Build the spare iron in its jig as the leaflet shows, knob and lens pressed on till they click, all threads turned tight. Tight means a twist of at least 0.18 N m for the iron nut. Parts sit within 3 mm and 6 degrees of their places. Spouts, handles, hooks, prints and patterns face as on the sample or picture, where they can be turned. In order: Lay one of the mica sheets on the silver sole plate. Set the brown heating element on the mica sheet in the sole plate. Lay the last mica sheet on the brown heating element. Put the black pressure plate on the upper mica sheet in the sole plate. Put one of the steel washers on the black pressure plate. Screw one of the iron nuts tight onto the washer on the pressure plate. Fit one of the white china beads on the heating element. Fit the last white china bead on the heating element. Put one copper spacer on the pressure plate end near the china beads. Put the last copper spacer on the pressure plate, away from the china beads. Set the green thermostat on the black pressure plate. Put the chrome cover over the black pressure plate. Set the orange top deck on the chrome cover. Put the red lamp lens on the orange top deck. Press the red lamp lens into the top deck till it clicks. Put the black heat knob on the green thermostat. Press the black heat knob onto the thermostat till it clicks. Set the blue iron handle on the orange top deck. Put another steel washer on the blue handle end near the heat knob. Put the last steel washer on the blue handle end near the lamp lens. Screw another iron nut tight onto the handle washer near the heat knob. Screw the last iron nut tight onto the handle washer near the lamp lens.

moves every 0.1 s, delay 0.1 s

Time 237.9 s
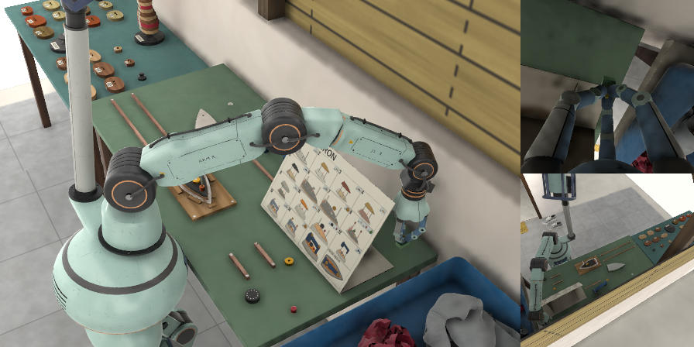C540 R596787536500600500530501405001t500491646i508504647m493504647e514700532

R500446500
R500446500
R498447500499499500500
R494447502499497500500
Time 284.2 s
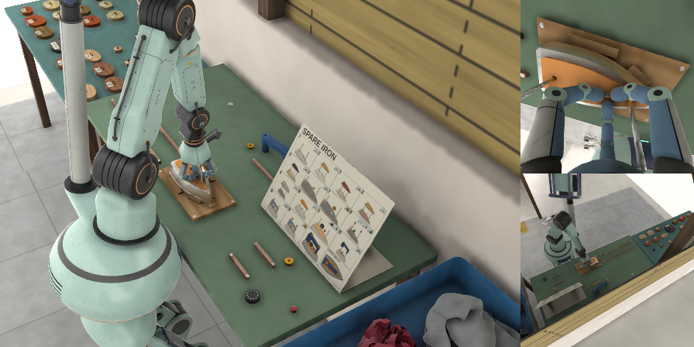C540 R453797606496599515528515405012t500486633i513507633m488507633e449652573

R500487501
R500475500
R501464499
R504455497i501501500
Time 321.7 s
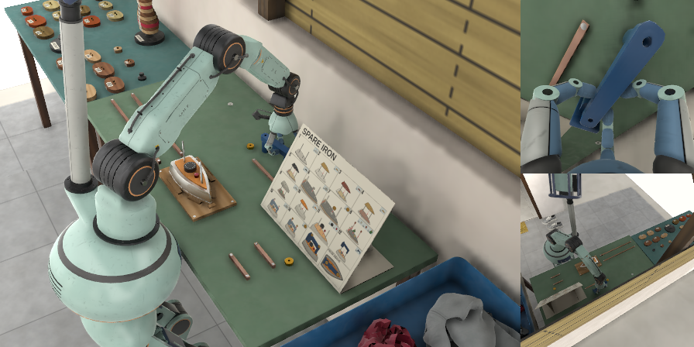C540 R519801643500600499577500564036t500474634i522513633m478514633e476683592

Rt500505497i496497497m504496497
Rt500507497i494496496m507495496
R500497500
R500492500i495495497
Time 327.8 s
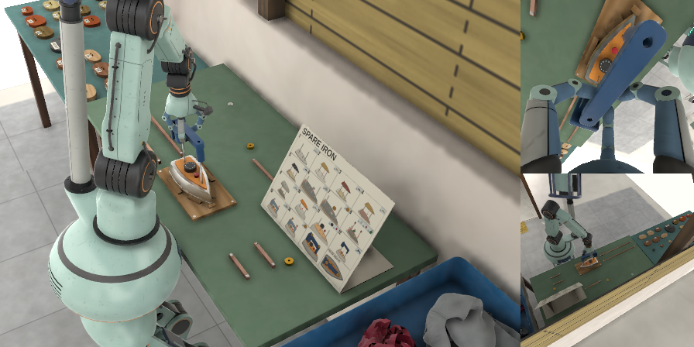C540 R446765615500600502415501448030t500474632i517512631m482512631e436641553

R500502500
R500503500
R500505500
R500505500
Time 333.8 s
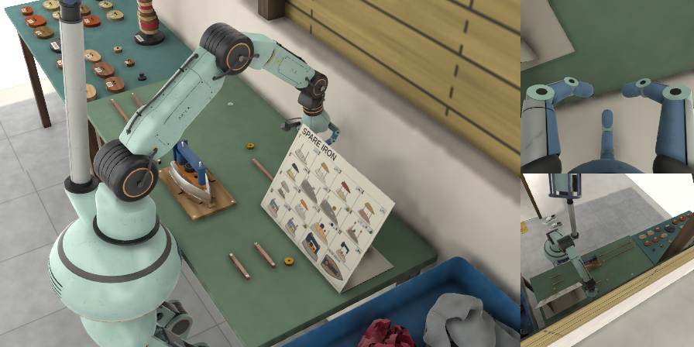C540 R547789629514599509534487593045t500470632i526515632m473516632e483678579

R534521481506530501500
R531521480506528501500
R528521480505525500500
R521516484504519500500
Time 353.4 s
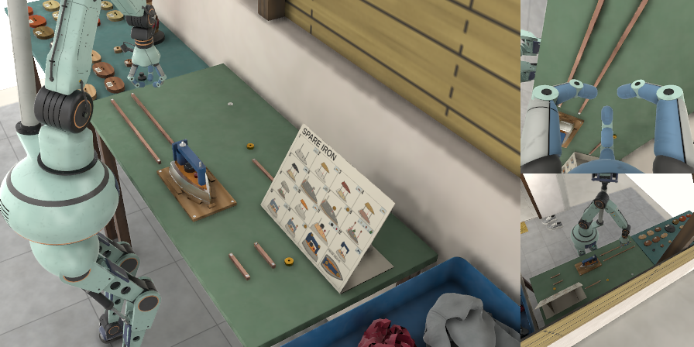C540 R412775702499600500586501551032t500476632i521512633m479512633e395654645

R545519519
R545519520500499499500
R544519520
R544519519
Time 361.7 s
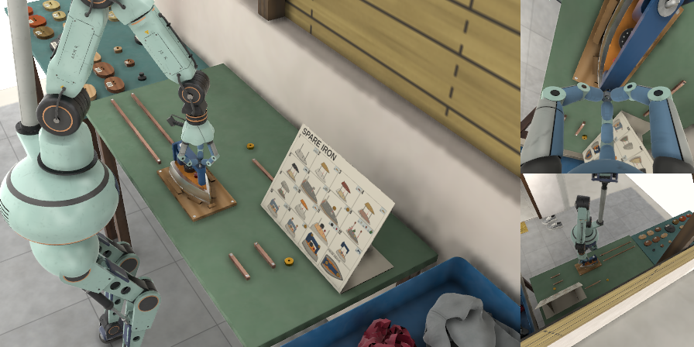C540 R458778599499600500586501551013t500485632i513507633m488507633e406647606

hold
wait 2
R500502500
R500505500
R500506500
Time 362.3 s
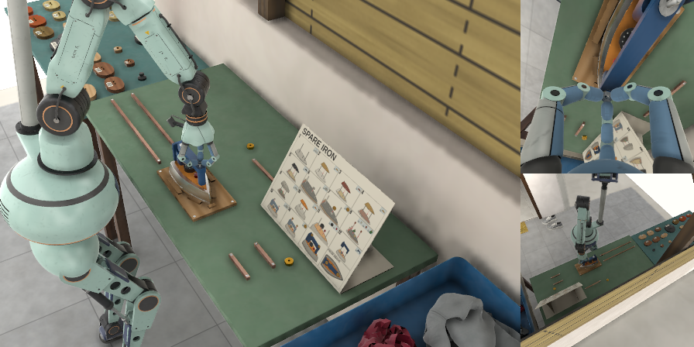C540 R458779599500600500586501551013t500485632i513507633m488507633e406647606

R500506500
hold
hold
hold
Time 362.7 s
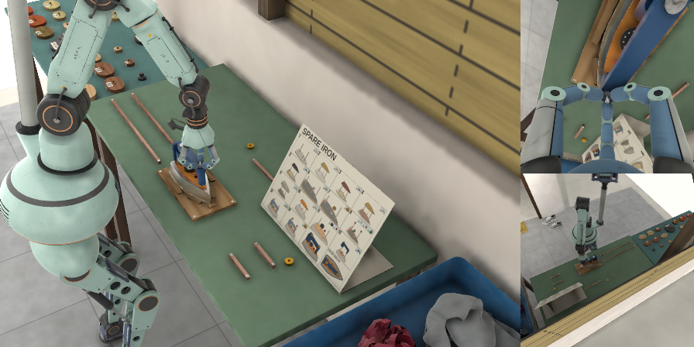C540 R458781599499600500586501551013t500485632i513507633m488507633e408648606

Rt500501499i498499498m503499498
Rt500501500i499500500m501500500
Rt500498500i502501500m498501500
Rt500495500i504502500m496502500
Rt500493500i506504500m493504500
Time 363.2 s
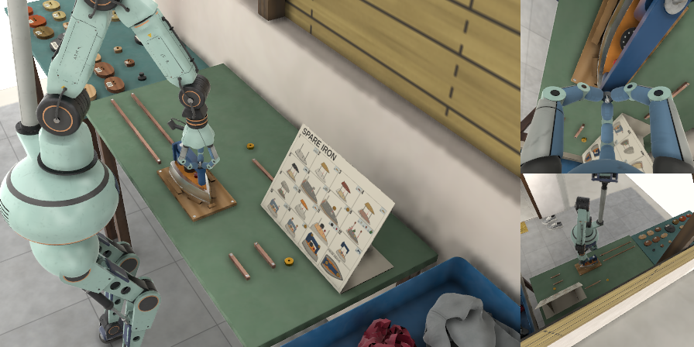C540 R458781599499600500586501551014t500485633i513507633m488507633e408648606

Rt500495500i505503500
hold
Rm499501500
hold
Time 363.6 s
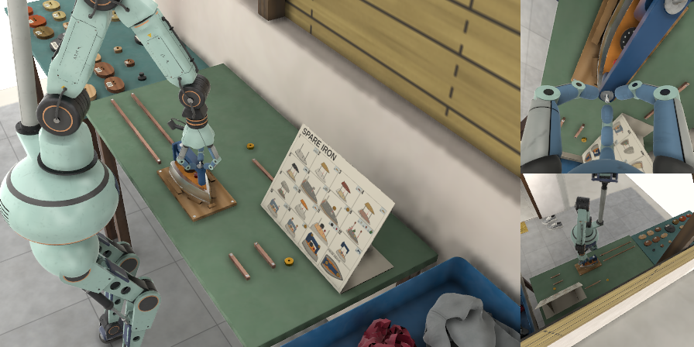C540 R458781599499600500586501551027t500478632i519511633m481511633e408648606

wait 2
R500495500t500497500i503502500m497502500
R501489501500499500500
R503482506500496500500t500497500
R507481514500492500500
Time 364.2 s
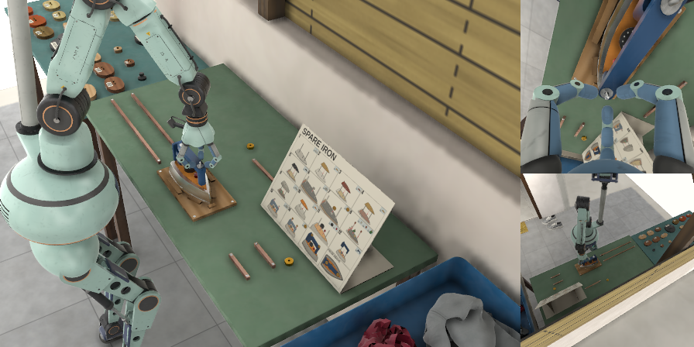C540 R458779599500600500585500552032t500476632i521512633m479512633e406647606

R514492526500485500500
R520506537500479500500
R523514542500476500500
R523515541501476500500
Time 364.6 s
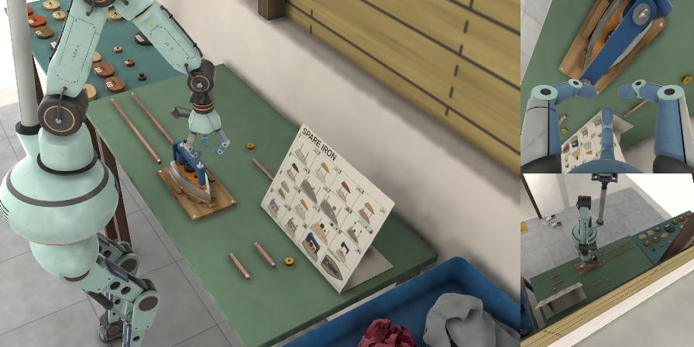C540 R465776612500600499569501572035t500475632i522513633m478513633e410649611

R522516541501475500500
R522516541501475500500
R522516542501476500500
R522516542501476499500
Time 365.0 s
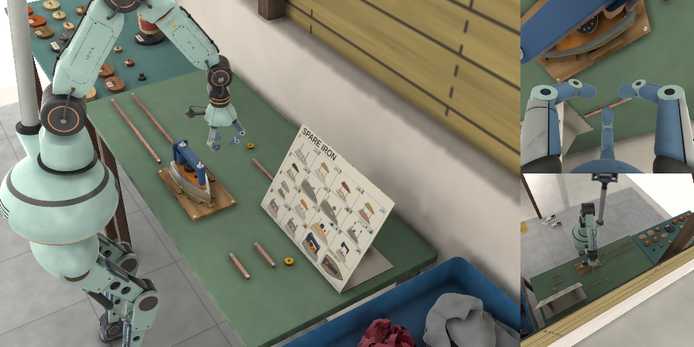C540 R473782628499600499542501591035t500475632i522513633m478513633e418654617

R522516540501477499500
R521516539501477499500
R520516537500477500500
R520518537500478500500
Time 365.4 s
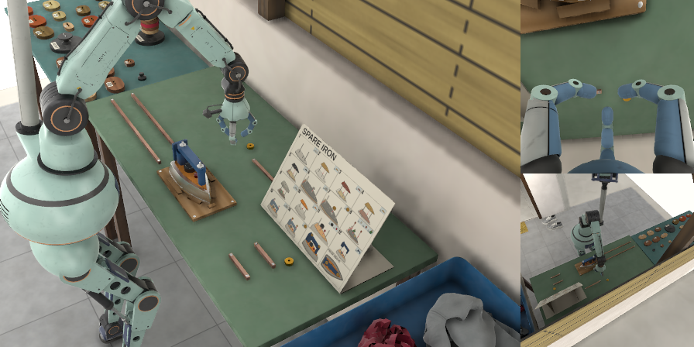C540 R484790648499600500503500600035t500475632i522513633m478513633e429666628

R519519534501480499500
R516519530501482499500
R511517521501488499500
R506514511501494500500
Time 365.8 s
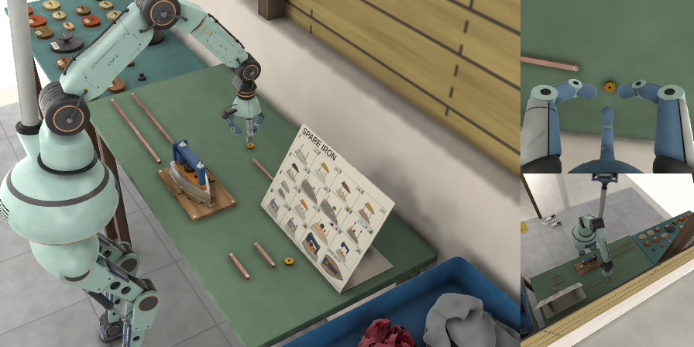C540 R491797661499600499477500597035t500475632i522513633m478513633e435675634

R503508504
hold
R499499500500500499500
hold
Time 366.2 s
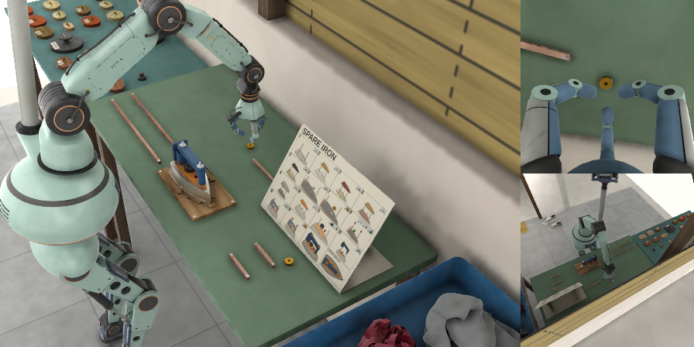C540 R493801664499600500471500596035t500475632i522513633m478513633e437679636

R500500500
hold
R501504499
R500509499
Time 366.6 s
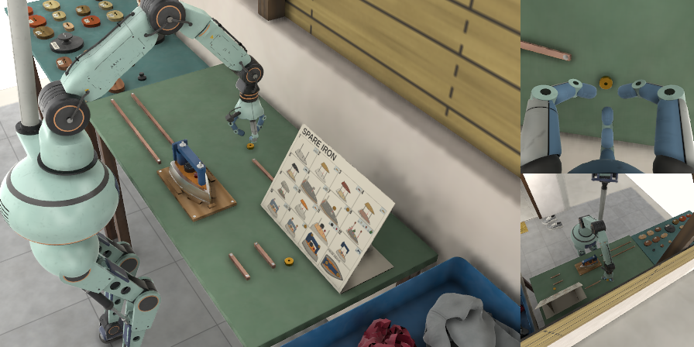C540 R493801664500600500471500596035t500475632i522513633m478513633e437678636

R500514499
R500518498
R500517499
R500514499
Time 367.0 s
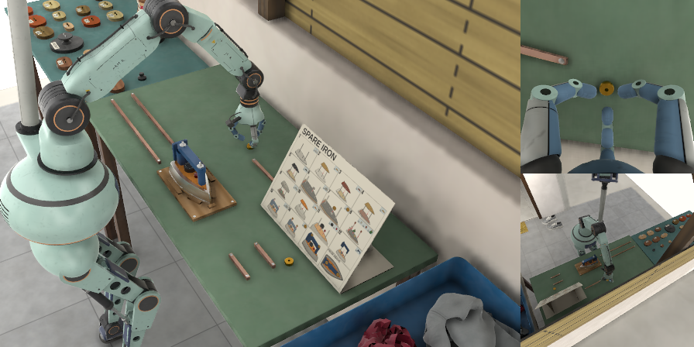C540 R493806663500600500471500596035t500475632i522513633m478513633e439682636

R500511500
R500509500
R500505500
hold
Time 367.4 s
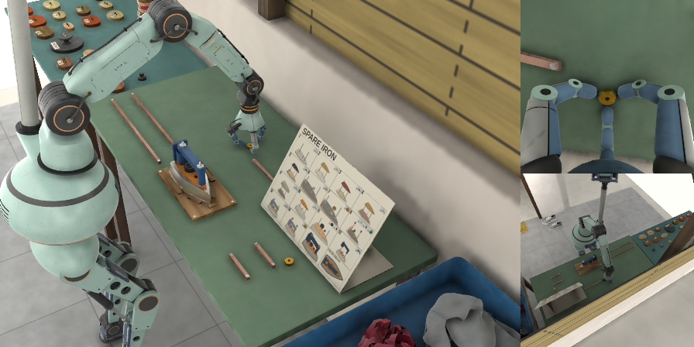C540 R493812663500600500471500596035t500475632i522513633m478513633e440685637

hold
Rt500506500i496497500m505497500
hold
Rt500506500i496497500
Rt500504500i495498500m505497500
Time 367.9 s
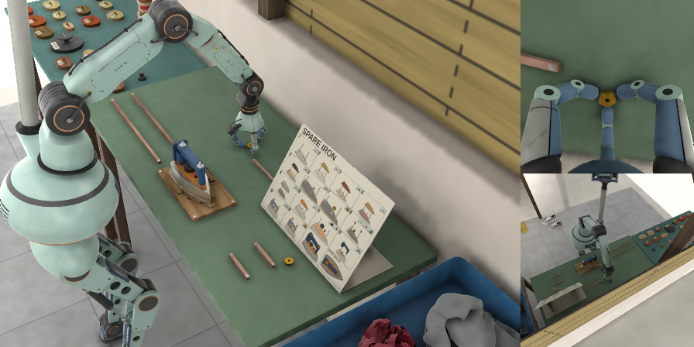C540 R493812663500600500471500596028t500479633i519511633m481511633e441685637

Ri495498500m505497500
Rt500498500i498499500m501499500
Rt500500499i497498498m503498498
Rt500503497i495497495m505497495
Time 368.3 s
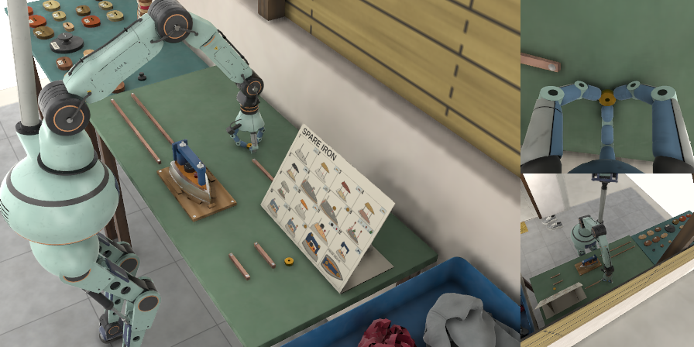C540 R493812663500600500471500596022t500481633i517509634m484509634e441685637

R500500500t500505497i493496495m508496495
R500496500t500503498i496498497m505498496
R500491500m504498498
R500482500
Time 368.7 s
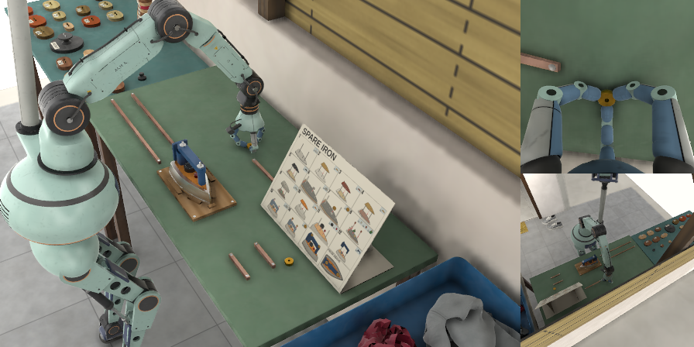C540 R493811663500600500471500596020t500481632i516508632m484509632e440685637

R500473500
R497462498500498500500
R493456495500496500500
R484459487500491500500
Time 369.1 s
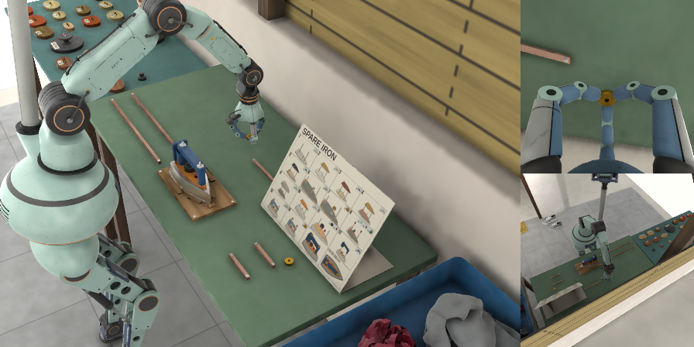C540 R492800663500600500470500595021t500481632i516508632m484509632e436677635

R474467480500485501500i495498498m505497497
R467474475499481501500i496498498
R465480473499479500500i495497497
R463484472500478500500t500503498i494497496m506497496
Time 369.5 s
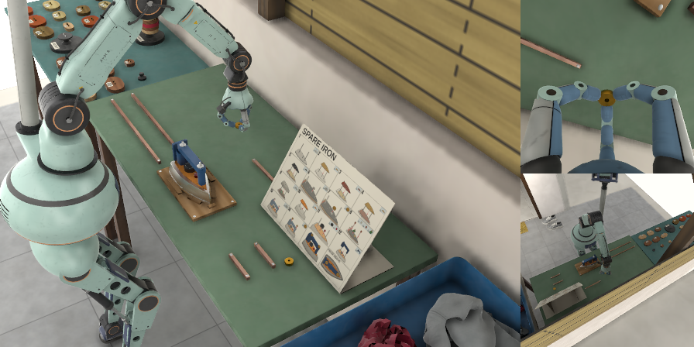C540 R482785655500600500451500587021t500481632i516509632m484509632e425663628

R462486471500477501500t500504498m507497496
R462487471499477501500
R462488471499478501500i494497497
R462489471499478501500
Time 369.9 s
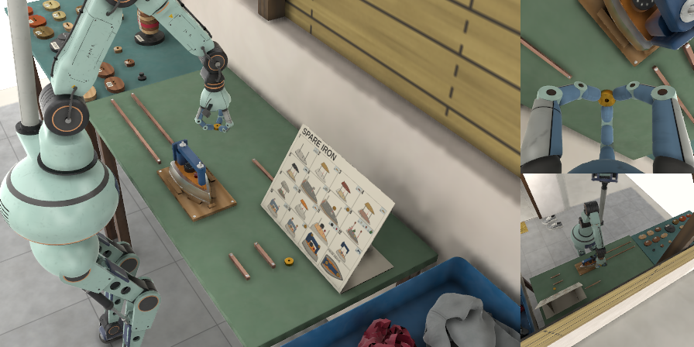C540 R466778642500600500425500566020t500481631i516508632m485509632e411651621

R463489471500478500500
R464491472500478500500
R467494475499480501500t500503499i495497497m505497497
R478501483499487501500t500504498i494497496m506496496
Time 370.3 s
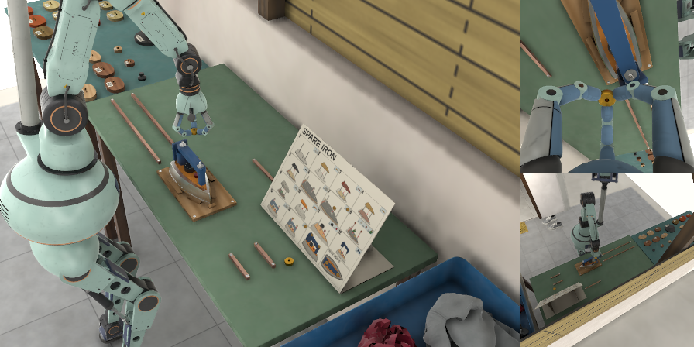C540 R449774629501600501407501537020t500481632i516508632m485509632e396644613

R488507491499493501500t500503498i495497497m505497497
R496507497t500502499i496498498m504498498
hold
R500500500500500500500
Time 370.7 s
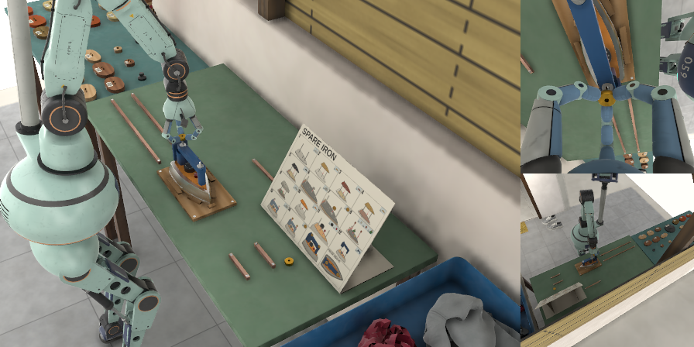C540 R442775625500600500403500525020t500481632i516508632m484508632e393642612

hold
hold
R500502500
R500504500
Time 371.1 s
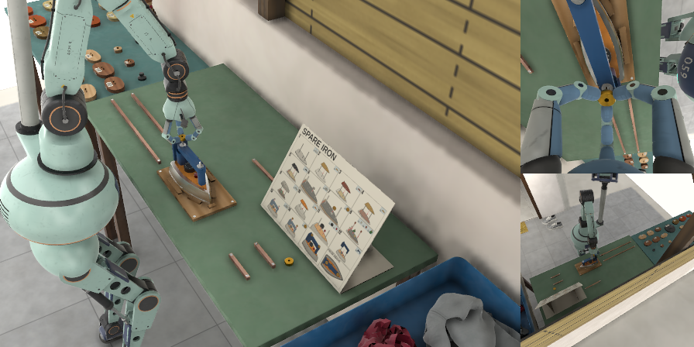C540 R442775625500600500403500524021t500481632i516508632m484508632e393642612

R500505500
R500504500
R500503500
R500503500
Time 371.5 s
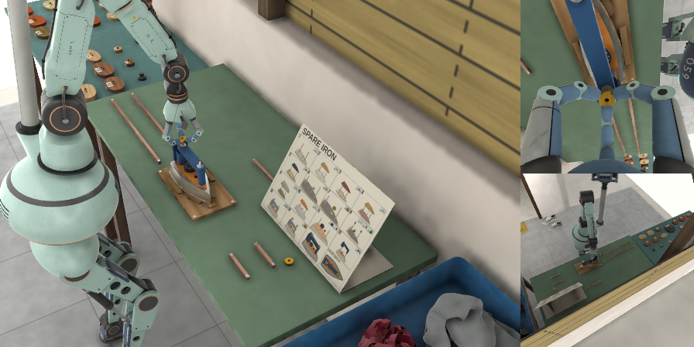C540 R442777624500600500403500525021t500481632i516508632m484508632e395643612

hold
R500501500
hold
hold
R500501500
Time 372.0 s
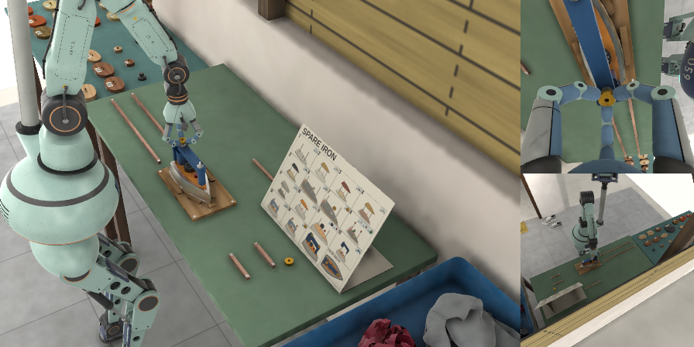C540 R442778624500600500403500525021t500481632i516508632m484508632e396643613

R500503500
R500504500
R500503500
hold
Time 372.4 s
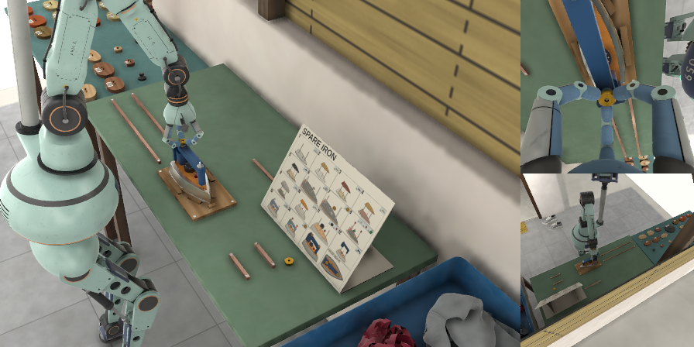C540 R442780624500600500403500525021t500481632i516508632m484508632e397644613

hold
Ri497497498
hold
R500500500500503500500t500503498i496497498m504497497
R500500500500521500500m505497497
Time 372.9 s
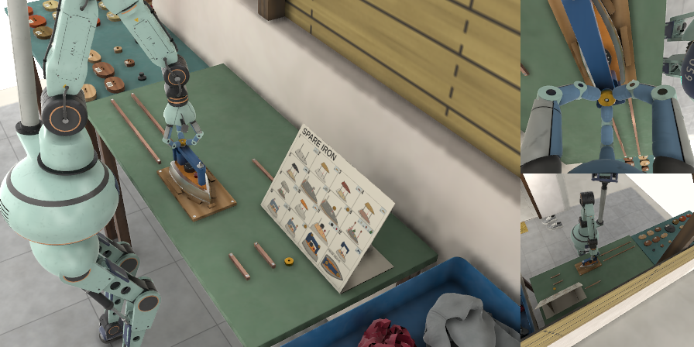C540 R442780625500600500403500525021t500481632i517507632m484508632e397644613

R501501499500542500500t500504498
R501501499500552500500i495497497m505497497
R500500500500553500500t500504498i494496496m506496496
R500499500500552500500t500505497i493496495m507494495
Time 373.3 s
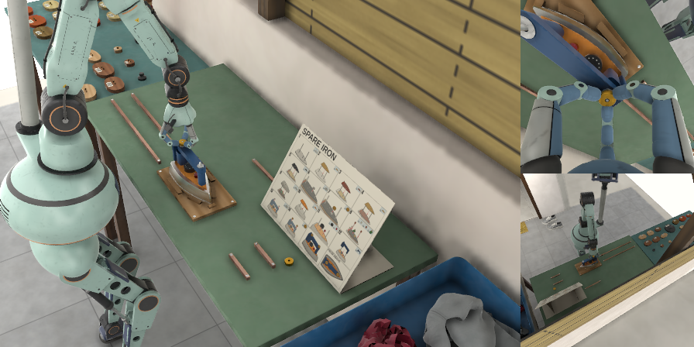C540 R442780625500600500443500582021t500481632i517508632m484509632e398644613

R500499500500553500500i492496495
R500500499500553500500
R500499499500553500500
R500499500500553500500
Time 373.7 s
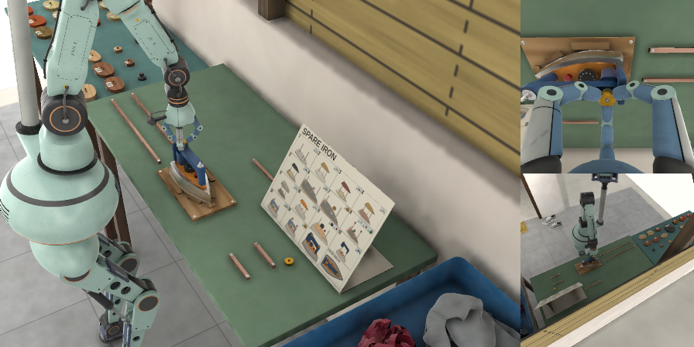C540 R442780624500600500509500600020t500482631i516508632m484508632e398644613

R500499500500552500500
R500499499501553499500
R500499499500553499500
R500499500500553500500
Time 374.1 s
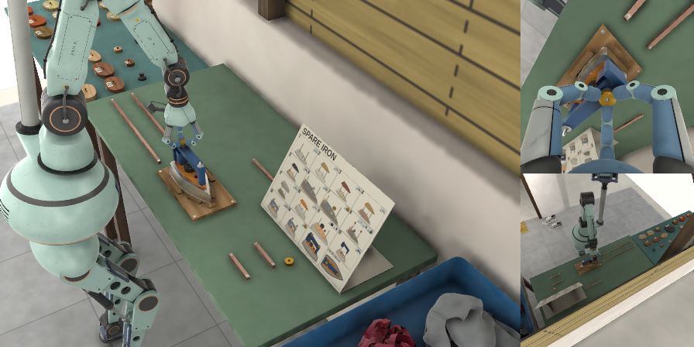C540 R442780624500600500577500563020t500482631i516508632m485508632e397644613

R500499500501554500500
R500499500501553500500
R500499500500553500500
R500499500500553500500
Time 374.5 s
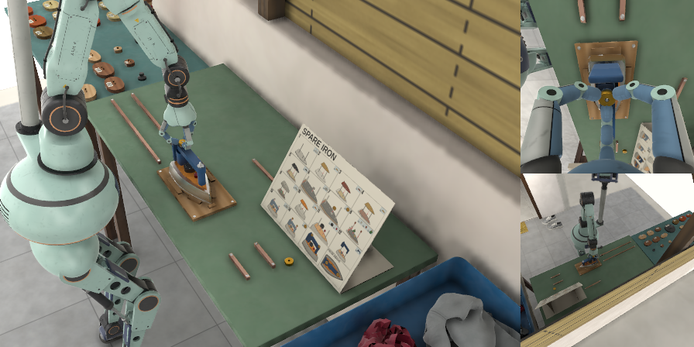C540 R442780624500600500598500478020t500482631i516508632m484508632e398644613

R500499500500553500500
R500499500500552500500
R500499500500553500500
R500499500500553500500
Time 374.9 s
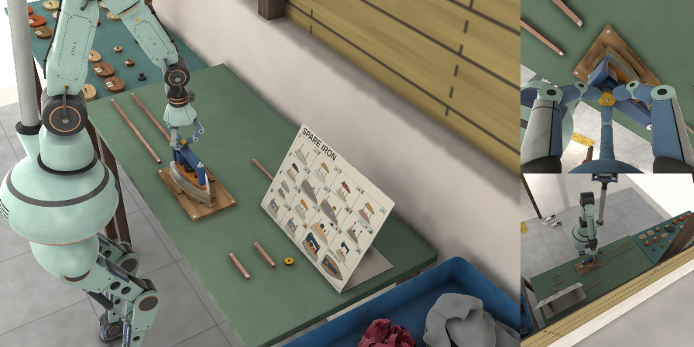C540 R442780624500600500561500421020t500482631i516508632m484508632e398644613

R500499500500553500500
R500499500500553500500
R500499500500553500500
R500499500500553500500
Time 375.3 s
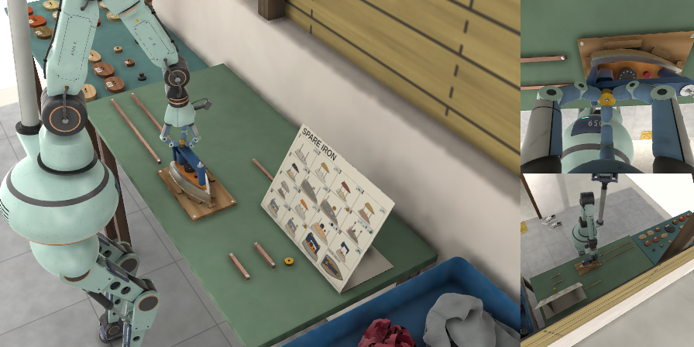C540 R442780624499600500476500403020t500482631i516508632m484508632e398644613

R500499500500553500500
R500499500500553500500
R500499500500549500500
R500499500500531500500
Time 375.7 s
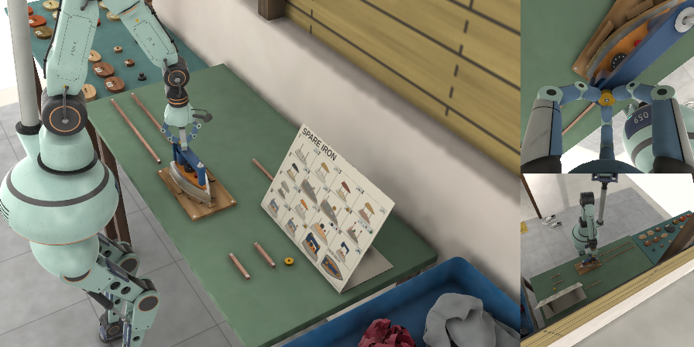C540 R442780624500600500419500441020t500482631i516508632m484508632e398644613

R500499500500511500500
hold
hold
R500499500500499500500t500502499i496498498m504498498
R500499500500494500500t500501500i499500500m501500500
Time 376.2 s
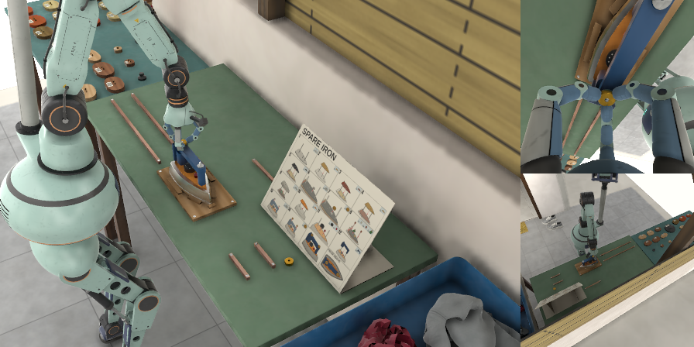C540 R442780624500600500410500457020t500482631i516508632m484508632e398644613

R500499500499475500500t500498500i502501500m498501500
R500499500499456500500t500497500i503501500m497501500
R500499500500447500500
R500500500500445500500
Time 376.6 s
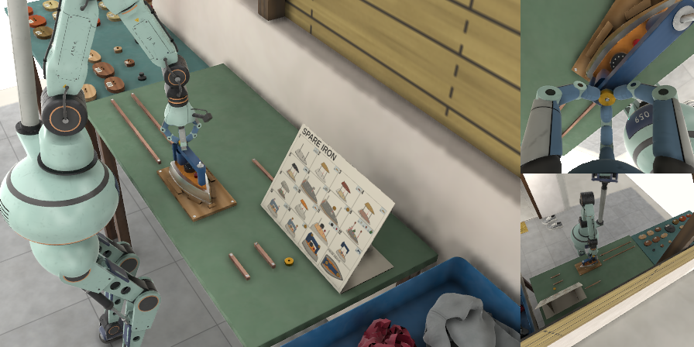C540 R442780624500600500431500428024t500480632i518509632m482509633e397644613

R500500500500445500500i501501500m499501500
R500500500500445500500i500502500m499502500
R500500500500445500500
R500500500500445500500t500500501
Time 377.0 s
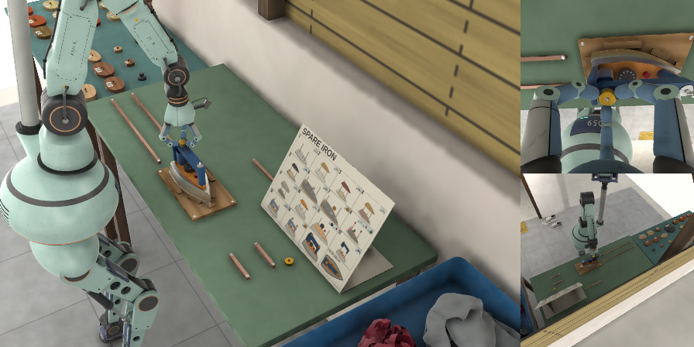C540 R442780624500600500507500400027t500478632i519510632m481510633e397644613

R500500500500445500500
R500500500500445500500
R500500500500445500500
R500500500500444500500
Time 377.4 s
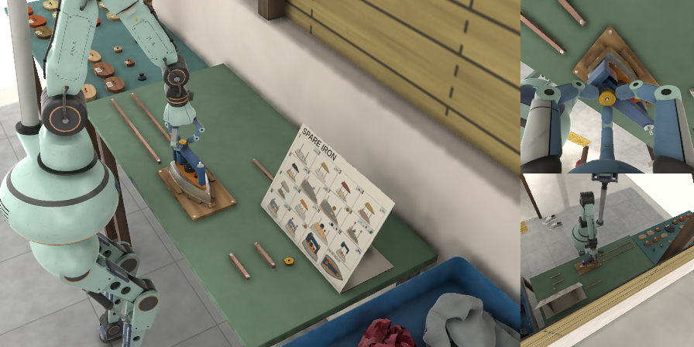C540 R442780625500600500584500446028t500478633i519511633m480511633e397644613

R500500500499444500500
R500500500499445500500
R500500500500445500500
R500500500500445501500
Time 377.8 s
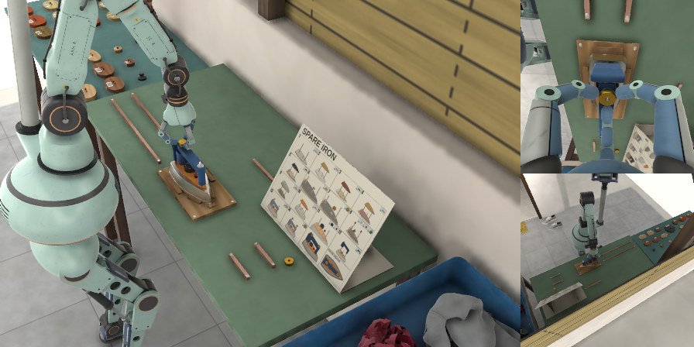C540 R442780624500600500598500517028t500478633i519511633m480511633e397644613

R500500500500445500500
R501500500500445500500
R500500499500445500500
R500500500500446500500
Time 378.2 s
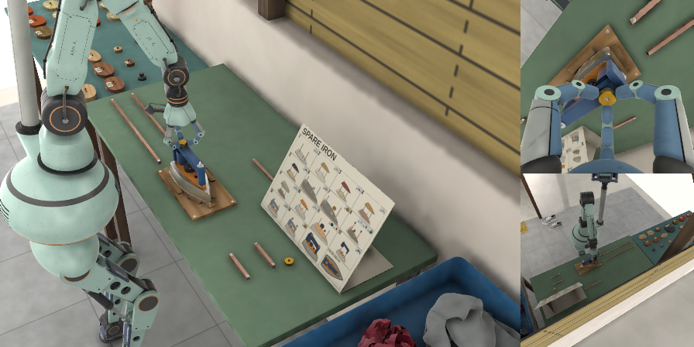C540 R442780624500600500553500585028t500478633i519511633m480511633e397644613

R500500500499445500500
R500500500499444500500
R500500500500444500500
R500500500500446500500
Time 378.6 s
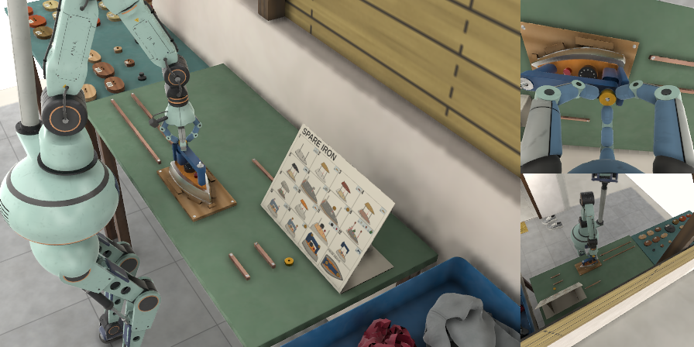C540 R442780624500600500473500596028t500478633i519511633m480511633e397644613

R500500500500445500500
R500500500500445500500
R500500500500445500500
R500500500500449500500
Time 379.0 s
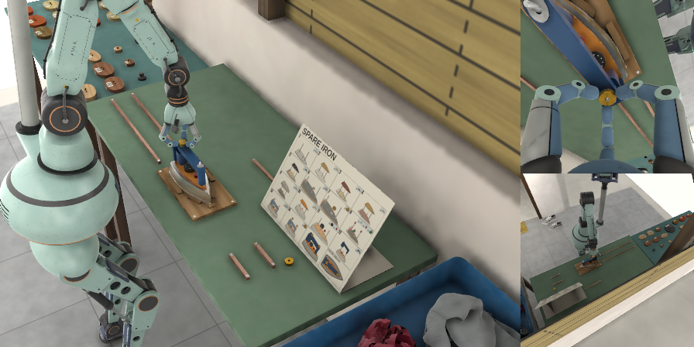C540 R442780624500600500411500545028t500478633i519511633m480511633e397644613

R500500500500468500500
R500500500500488500500
hold
hold
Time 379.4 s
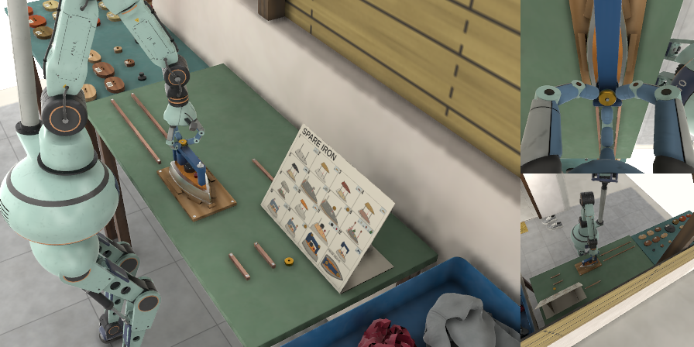C540 R442780624500600500400500497028t500478633i519511633m480511633e397644613

R500501500500502500500t500505500i496498500m505497500
R500502499500506500500
R501502499500523500500t500505500i496498500
R501501500500541500500t500499500i496497500m501500500
